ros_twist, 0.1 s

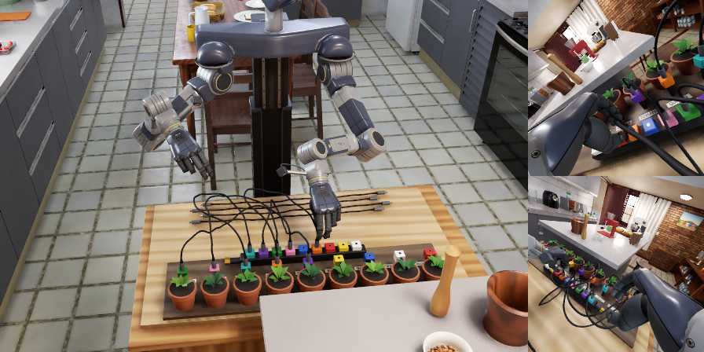R 545 -254 280, 15 40 -91, 93 25 26, 26, tips 15 26 124, 23 67 125, 6 67 125, -10 40 66, -21 39 59. L 655 63 120, 24 1 -97, -96 -14 -24, 18, tips 15 -31 124, 24 -64 124, 6 -63 125, -10 -40 65, -21 -39 59. Base. Camera 1816 -195 1125, -82 7 -56, 9 100 -2

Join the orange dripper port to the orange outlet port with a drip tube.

right_twist: {linear: {x: -0.001, y: 0.004, z: 0.001}, angular: {x: 0.00, y: 0.00, z: 0.00}}
right_gripper: {position: 0.026}
right_thumb: {thumb_x: 0.000, thumb_y: 0.000, thumb_z: 0.000}
right_index: {index_x: 0.000, index_y: 0.000, index_z: 0.000}
right_middle: {middle_x: 0.000, middle_y: 0.000, middle_z: 0.000}
right_ring: {ring_x: 0.000, ring_y: 0.000, ring_z: 0.000}
right_little: {little_x: 0.000, little_y: 0.000, little_z: 0.000}
left_twist: {linear: {x: -0.010, y: 0.047, z: 0.105}, angular: {x: -0.02, y: 0.19, z: 0.01}}
left_gripper: {position: 0.027}
left_thumb: {thumb_x: -0.001, thumb_y: -0.010, thumb_z: -0.003}
left_index: {index_x: -0.001, index_y: 0.048, index_z: 0.010}
left_middle: {middle_x: 0.000, middle_y: 0.014, middle_z: -0.002}
left_ring: {ring_x: 0.000, ring_y: 0.000, ring_z: 0.000}
left_little: {little_x: 0.000, little_y: 0.000, little_z: 0.000}
cmd_vel: {linear: {x: 0.000, y: 0.000}, angular: {z: 0.00}}
